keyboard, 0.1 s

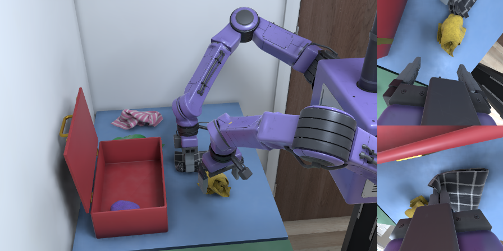R -12 870 1017, 2 98 -20, -10 21 97, 7. L 74 787 859, -2 97 23, 90 -8 44, 94. Base. Camera 890, -1 57 82, 100 2 0

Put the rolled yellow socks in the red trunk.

R> r1 k2 x2 L> f3 w9 k1 e1
